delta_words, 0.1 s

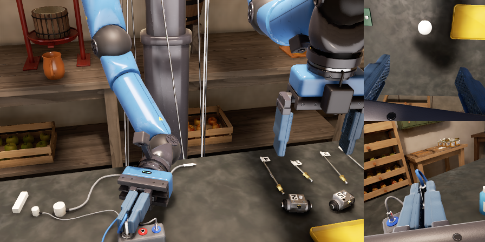R -89 475 460, -24 -1 -97, -97 1 24, 9. L 205 320 472, 0 100 0, 100 0 5, 94. Camera 633, 0 51 86, 100 -1 0

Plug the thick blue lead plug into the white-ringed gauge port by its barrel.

R left 1 down 13 tipaway 2 close 9 L right 1 down 1 near 2 tipaway 0
